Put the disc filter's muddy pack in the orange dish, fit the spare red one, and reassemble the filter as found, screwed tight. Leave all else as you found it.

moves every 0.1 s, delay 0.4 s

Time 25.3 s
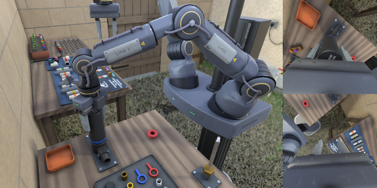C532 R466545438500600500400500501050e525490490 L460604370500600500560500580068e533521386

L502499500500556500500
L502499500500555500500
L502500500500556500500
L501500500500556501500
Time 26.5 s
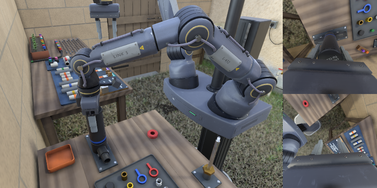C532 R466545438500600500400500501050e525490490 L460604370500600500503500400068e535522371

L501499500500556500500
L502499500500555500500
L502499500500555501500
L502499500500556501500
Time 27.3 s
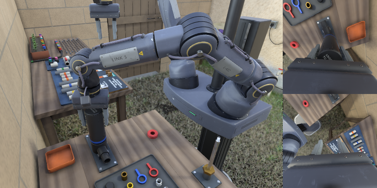C532 R466545438500600500400500501050e525490490 L460604370500600500400500505068e536525362

L501500500500554500500
L501500500500549500500
L501499500500539500500
L502499500500523500500
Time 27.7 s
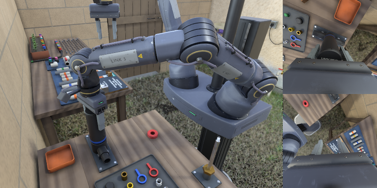C532 R466545438500600500400500501050e525490490 L460604370500600500436500577068e536528358

hold
hold
L501499500500500501460
L501499500500500501460
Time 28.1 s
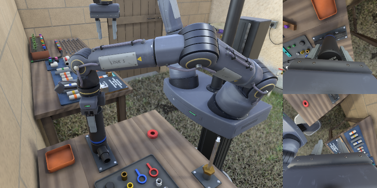C532 R466545438500600500400500501050e525490490 L460604370500600500496500600068e536530356

L501499500500500500460
hold
hold
L501499500500500500460
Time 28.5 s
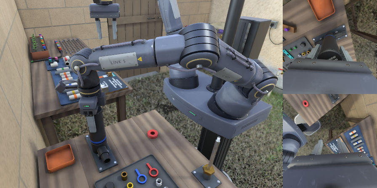C532 R466545438500600500400500501050e525490490 L460604370500600500499500600068e536530355

L501499500500500500490
L501499500500500500490
L501499500500500500490
hold
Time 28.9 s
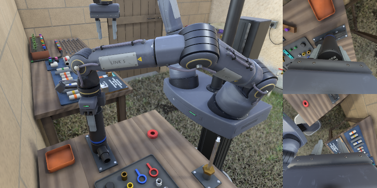C532 R466545438500600500400500501050e525490490 L460604370500600500499500600057e536530355

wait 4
L501499500500481500500
L501499500500462500500
L501499501500452500500
L501499501500448500500
L501499501500444500500
L501499501500445500500
L501499501501444500500
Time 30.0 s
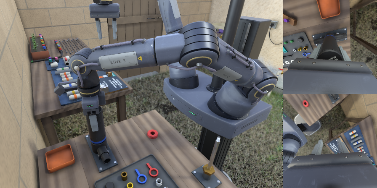C532 R466545438500600500400500501050e525490490 L460604370500600500472500596057e536529357

L501499501500446500500e500497506
L500499502500445501500
L500499502501445501500
L500499502501445501500
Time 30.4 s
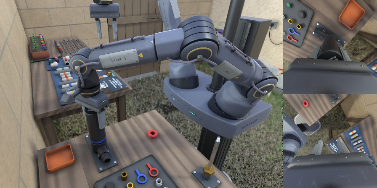C532 R466545438500600500400500501050e525490490 L460604370500600500411500546057e536526360

L500499502500444501500
L499499501500443501500
L499499501500445501500
L499499501500445501500
